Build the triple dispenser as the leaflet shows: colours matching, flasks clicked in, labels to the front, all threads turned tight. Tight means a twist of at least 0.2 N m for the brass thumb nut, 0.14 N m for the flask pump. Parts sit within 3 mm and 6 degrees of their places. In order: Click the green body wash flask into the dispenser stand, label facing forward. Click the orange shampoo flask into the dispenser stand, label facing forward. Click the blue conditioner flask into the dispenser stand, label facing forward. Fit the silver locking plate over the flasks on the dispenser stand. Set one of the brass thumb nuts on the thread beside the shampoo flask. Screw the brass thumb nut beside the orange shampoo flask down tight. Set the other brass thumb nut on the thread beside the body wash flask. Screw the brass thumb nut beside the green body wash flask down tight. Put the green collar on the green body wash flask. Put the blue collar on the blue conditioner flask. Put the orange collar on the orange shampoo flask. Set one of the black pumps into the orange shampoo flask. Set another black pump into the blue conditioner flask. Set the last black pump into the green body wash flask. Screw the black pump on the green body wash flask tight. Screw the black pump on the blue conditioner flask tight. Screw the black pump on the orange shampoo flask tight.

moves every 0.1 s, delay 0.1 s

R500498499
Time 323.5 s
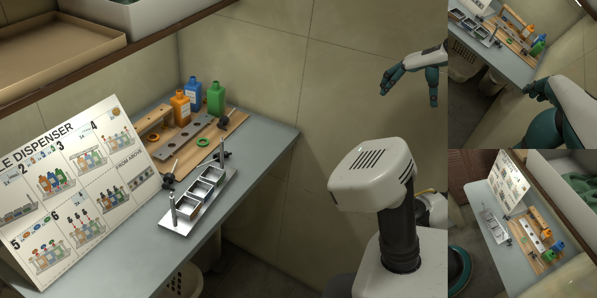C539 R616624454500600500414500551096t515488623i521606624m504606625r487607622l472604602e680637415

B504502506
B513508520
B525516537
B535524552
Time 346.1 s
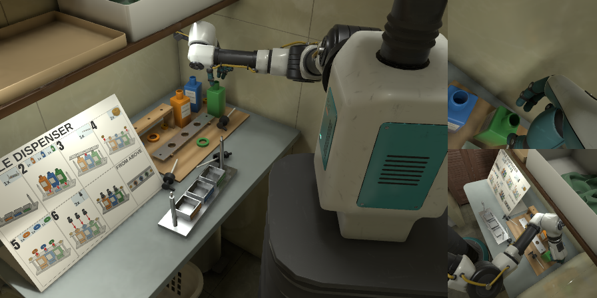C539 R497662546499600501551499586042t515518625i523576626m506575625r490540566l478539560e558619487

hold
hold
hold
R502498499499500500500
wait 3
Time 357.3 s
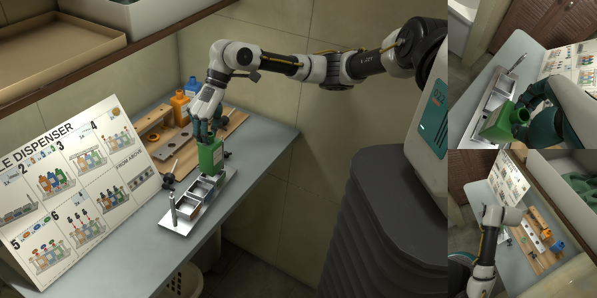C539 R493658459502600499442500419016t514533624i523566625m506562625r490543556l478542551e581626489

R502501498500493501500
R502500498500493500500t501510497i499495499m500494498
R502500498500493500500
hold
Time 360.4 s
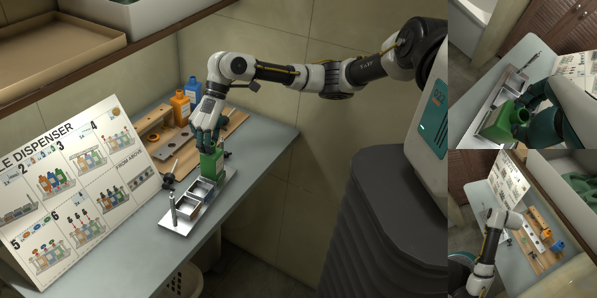C539 R494667459501600499452499413016t515533624i523566625m506562625r490543556l478542551e581631485

R500505498
R500508499
R500510499
R500512499t501512497i500496499m500495498
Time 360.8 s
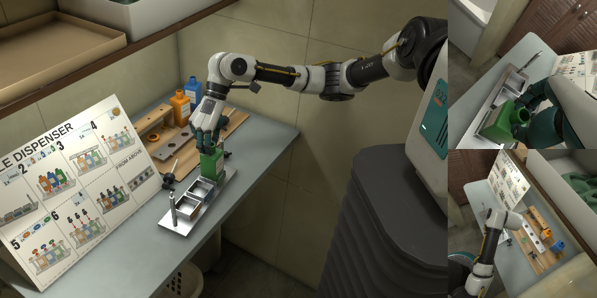C539 R494667458501600499452499413016t515533624i523566625m506562625r490543556l478542551e581631484

R499514499
R498500499500500500500
R499500499499500499500
hold
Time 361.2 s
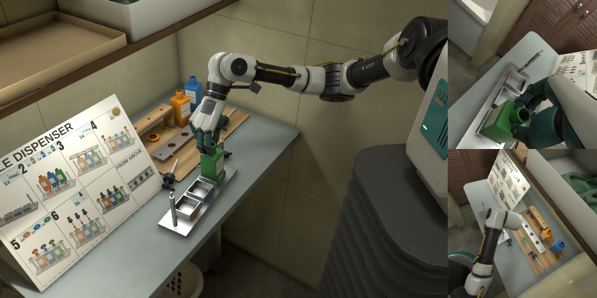C539 R494667459501600500452500412016t516533624i524566625m506562625r490543556l478542551e580632484

hold
hold
R499500498
R500499499500500500500
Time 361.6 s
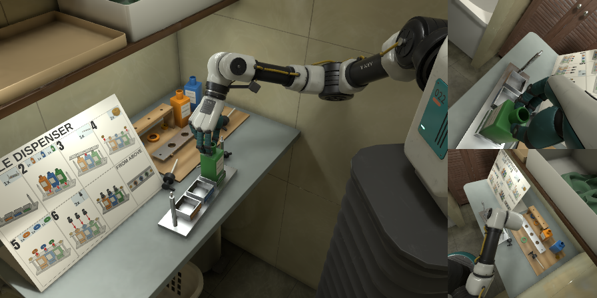C539 R494667459501600499452500412016t516533624i524566625m506561625r490543556l478542551e580631484

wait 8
Rt500506498i499497499m500498499
R500500498t500501500i500499500m500499500
Rt500498500i500502500m500502500
R500500498499500500500t500496500i500504500m500504500
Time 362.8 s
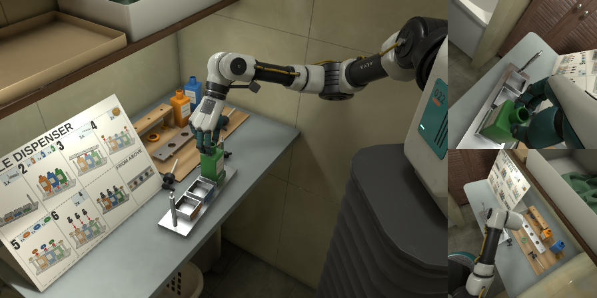C539 R494667459501600499452500412016t516533624i524567625m506562625r490543556l478542551e581631485

Rt500489500i500510500m500510500r500499502l500499501
Rt500484500m500512500r500498504l501498503
R500500499t499484500i500503500r501497505l501498505
Rr500499506l500500504
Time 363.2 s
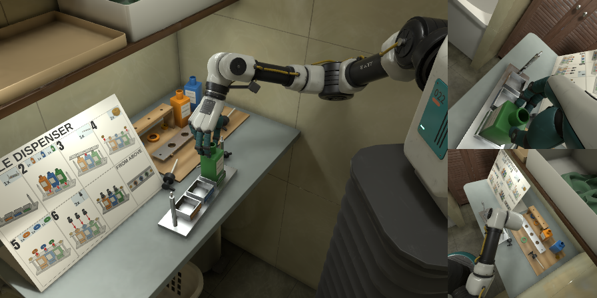C539 R494667458501600498452499412034t516524624i524575625m506571625r490542558l478541552e581631485

Rt500499500i500499500m501503501l500500502
Rt500503500r500501503l500500502
Rr500500502
Rm500503501r500500502l500500502
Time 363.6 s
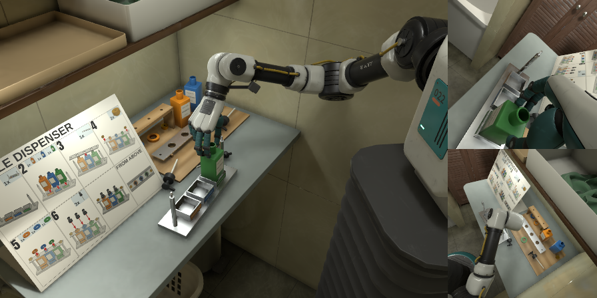C539 R494668459501600498452499412044t515516624i524575625m506574624r490541564l478540557e581631485

R500497499
R500491499m500503501l501500501
R500485499499502500500m500502501
R499483500497505498500m500499500
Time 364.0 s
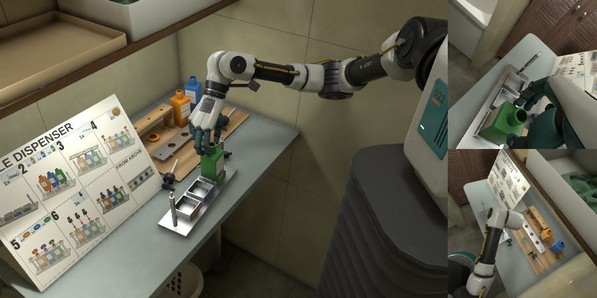C539 R494666458501600498452499412043t515518624i524575625m506577625r490541566l478540559e581630485

R496485507496509497500l500499501
R489486518496514498500
R483488530499519499500
R479492542503521500500
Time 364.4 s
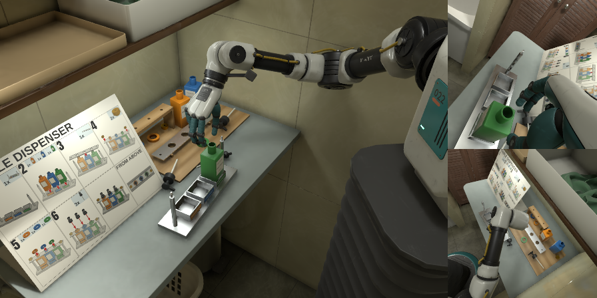C539 R492660462503600493441496419043t515518624i524575625m506576625r490541566l479539559e581625489

R478495549505522501500
R479497552506522502500
R479499553506522503500
R479500553506522504500
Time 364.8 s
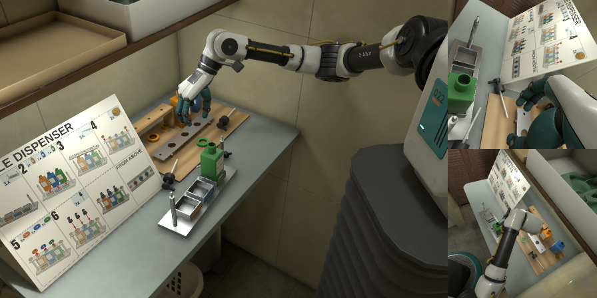C539 R482658485501600498417499445043t515518624i524575625m506576625r490541566l478539560e579621492

R480500554506522504500
R481500553505522505500
R481501552504523506500
R481502551504524506500
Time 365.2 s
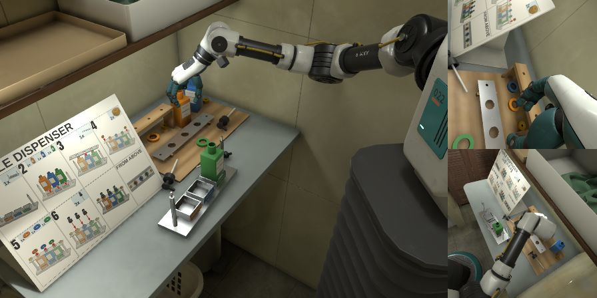C539 R473659508495600505404497474043t515518624i524575625m506576625r490541566l478539560e575620490

R483502547502523505500
R487503537501520502500
R492503527499516500500
R496502516499512499500
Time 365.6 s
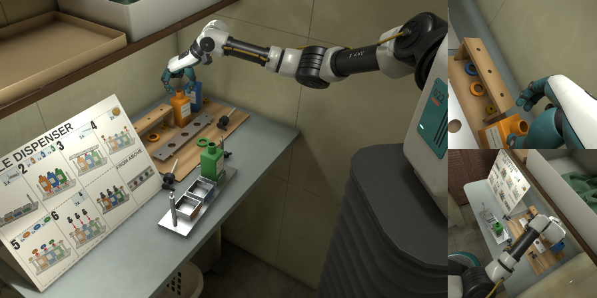C539 R467661527493599508400493505043t515518624i524575625m506576625r490541566l478539560e566621486

R499501508499509499500
R500501504498507498500
R500501503497506498500
R500500501497506498500
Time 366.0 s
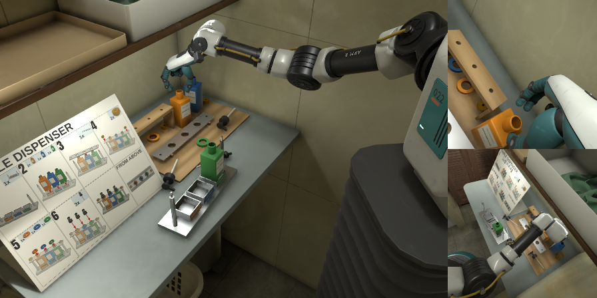C539 R466662531496600505402495517043t515518624i524575625m506576625r490541566l478539560e560620482

R501500500497506498500
R501500499497505498500
R501499499497504498500
hold
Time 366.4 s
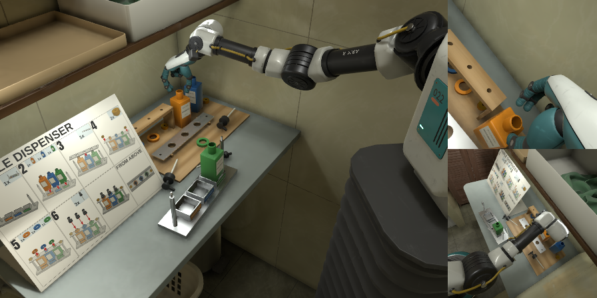C539 R465663532499600500403499525043t515518624i524575625m506576625r490541566l478539560e556618481

R502498498
hold
hold
hold
hold
